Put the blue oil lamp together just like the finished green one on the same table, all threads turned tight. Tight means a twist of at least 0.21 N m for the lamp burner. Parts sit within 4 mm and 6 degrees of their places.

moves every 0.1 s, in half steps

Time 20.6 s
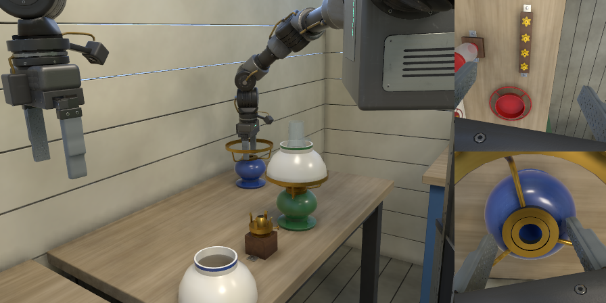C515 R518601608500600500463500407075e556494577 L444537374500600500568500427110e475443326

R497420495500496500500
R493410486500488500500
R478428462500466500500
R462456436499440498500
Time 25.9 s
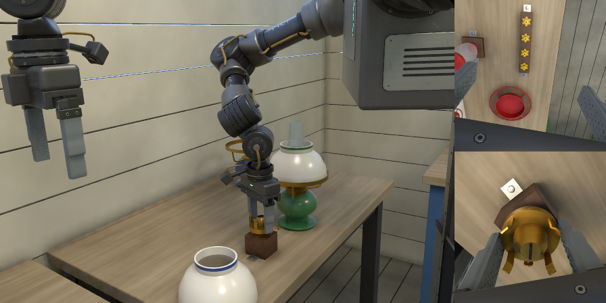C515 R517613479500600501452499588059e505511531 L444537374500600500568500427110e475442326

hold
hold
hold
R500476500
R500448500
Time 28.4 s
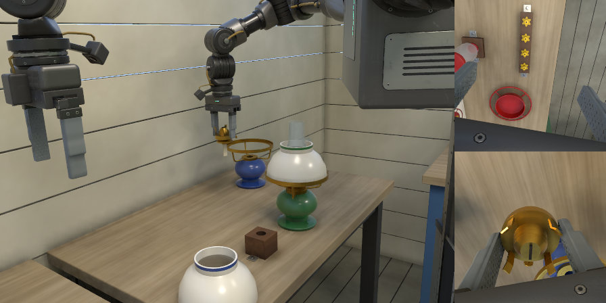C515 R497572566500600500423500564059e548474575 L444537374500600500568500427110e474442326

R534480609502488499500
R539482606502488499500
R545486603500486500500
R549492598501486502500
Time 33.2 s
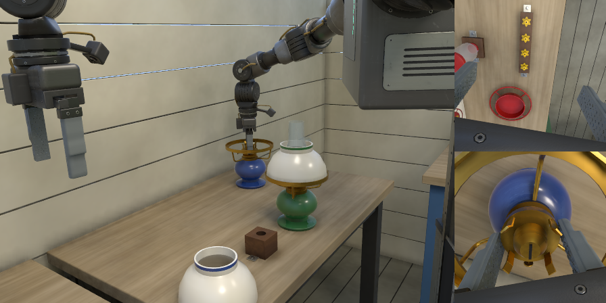C515 R518598608501600500490500400059e562502576 L444537374500600500568500427110e475442326

R499500498501614502500
R499500498501612502500
R500500500500614500500e502506499
R500500500500614500500
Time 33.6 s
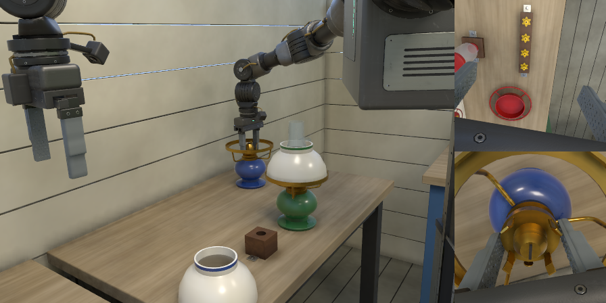C515 R518598608500600500422500437059e563505576 L444537374500600500568500427110e475442326

R500500500500614500500
R500500500500616500500
R500500500500608500500
R500498500500570500500
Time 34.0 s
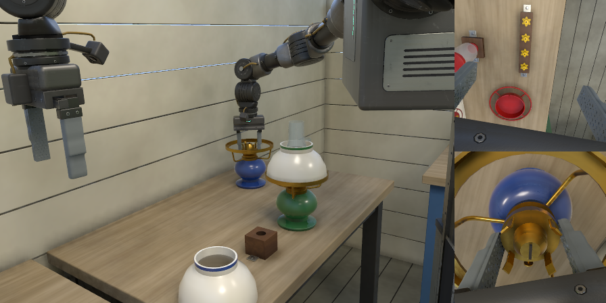C515 R518598608500600500400500508059e564507575 L444537374500600500568500427110e475442326

R500498500500528500500
hold
hold
R500500500500500500514
hold
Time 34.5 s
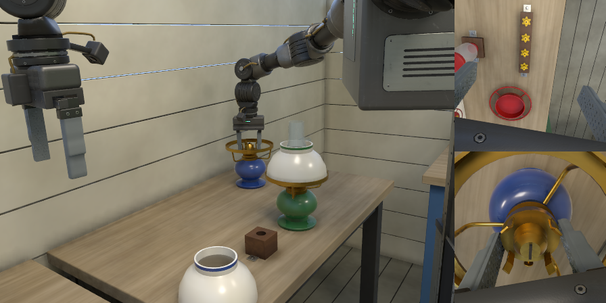C515 R518598608500600500401500514063e564507575 L444537374500600500568500427110e475442326

hold
hold
R500500500500492500500
R500498500500456500500
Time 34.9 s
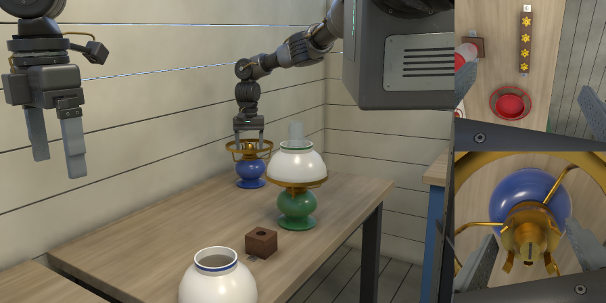C515 R518598608500600500401500512073e564507575 L444537374500600500568500427110e475442326

R500498500500414500500
R500496500500390500500
R499496498500384500500
R500496500500386500500
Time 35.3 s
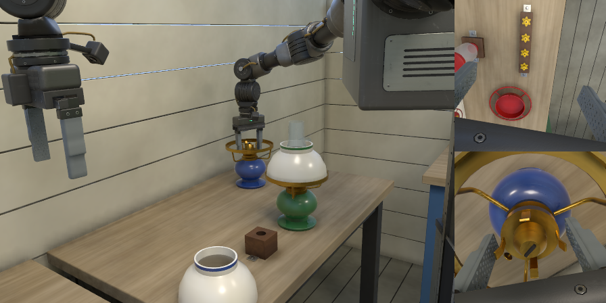C515 R518597608500600500415500447073e563505576 L444537374500600500568500427110e475442326

R502498499500386500500e497484504
R502498499500386500500
R500498500500386500500
R500498500500386500500
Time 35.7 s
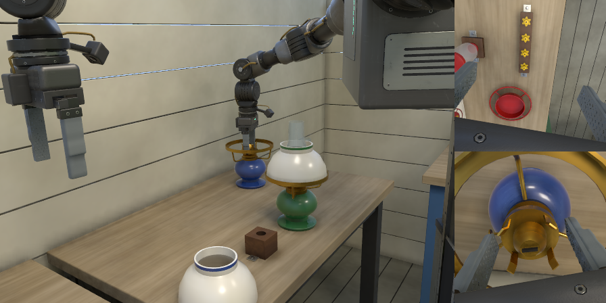C515 R518597608500600499479500402073e563502576 L444537374500600500568500427110e474442326

R500500500500386500500
R500500500500386500500
R500500500500386500500
R500500500501386502500
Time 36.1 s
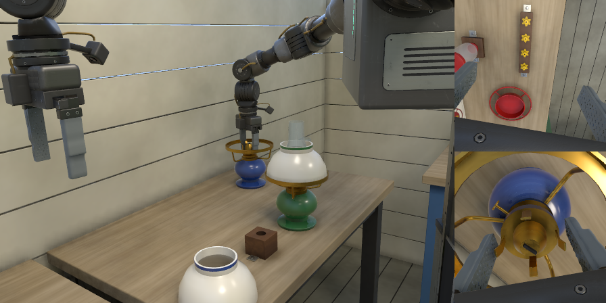C515 R518597608501600500555499417073e562501577 L444537374500600500568500427110e474442326

R500500500501384502500
R502500499500384500500e497482504
R500498500500384500500
R500498500500386500500
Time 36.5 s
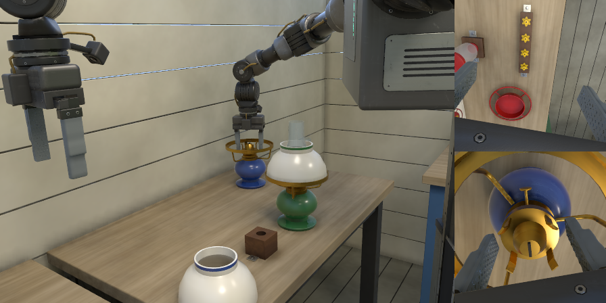C515 R518597608500600500598500483073e562498577 L444537374500600500568500427110e475442326

R500500500500386500500
R500500500500386500500
R500500500500386500500
R500498500501386502500
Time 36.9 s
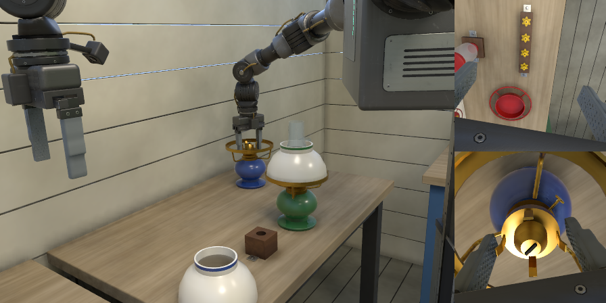C515 R518597608500600500581500559073e561496577 L444537374500600500568500427110e475442326

R500500500501386502500
R502500499500386500500
R500502500500384500500
R500502500500384500500
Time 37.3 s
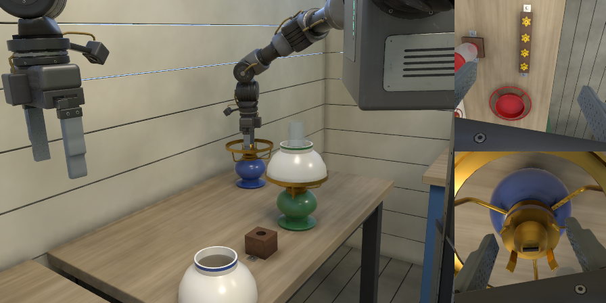C515 R518597608500600500514500599073e560494578 L444537374500600500568500427110e475442326

R500502500500384500500e490482498
R500502500500386500500
R499500498500384500500
R499500498500386500500
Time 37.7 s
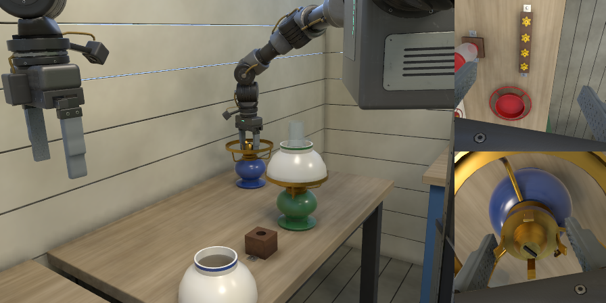C515 R518598608500600500438500579073e558491578 L444537374500600500568500427110e474442326

R500500500500394500500
R500500500500430500500
hold
hold
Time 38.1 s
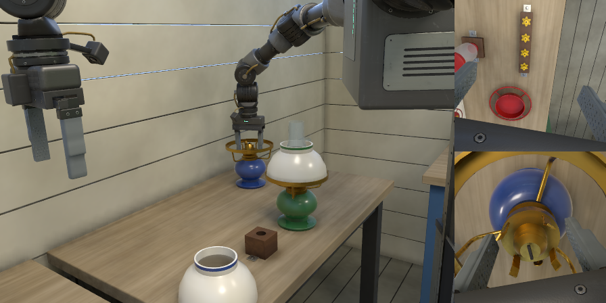C515 R518598608500600500408500539073e557489577 L444537374500600500568500427110e475442326

R500500500500500500460
R500500500500500500460
R500500500500500500460
R500500500500502500490
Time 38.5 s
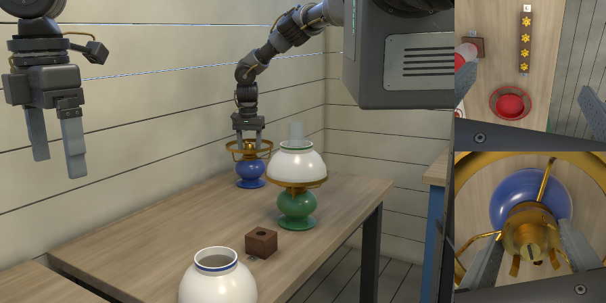C515 R518598608500600500408500538059e557489577 L444537374500600500568500427110e475442326

R500500500500508500490
R500500500500544500490
R500500500500586500500
R500500500500608500500
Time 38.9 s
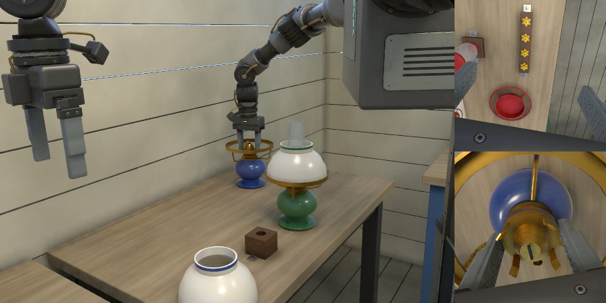C515 R518598608500600500423500564059e558491577 L444537374500600500568500427110e475442326

R500500500500612500500
R502500499500614500500
R502500499500616500500
R502500499500614500500
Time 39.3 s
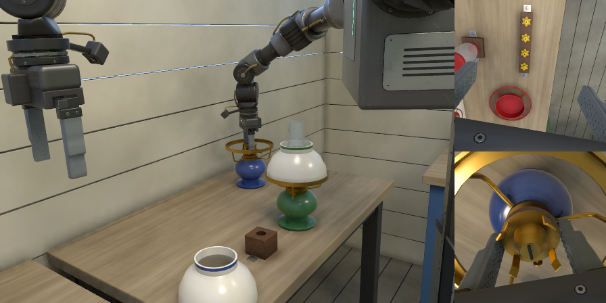C515 R518598608500600500492500600059e559493577 L444537374500600500568500427110e475442326

R502500499500614500500
R502500499500614500500
R502500499500616500500
R501500497500616500500
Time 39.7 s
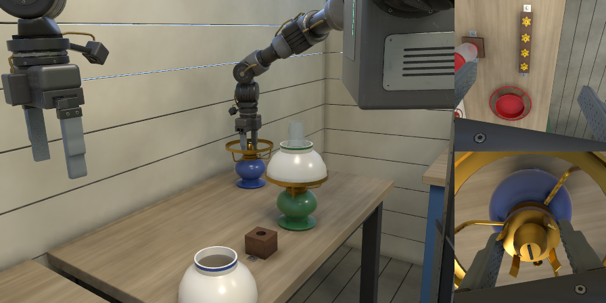C515 R518598608500600500566500575059e561496577 L444537374500600500568500427110e475442326

R501500497500614500500e504506500
R501500497500616500500
R501500497500614500500
R501500497500614500500
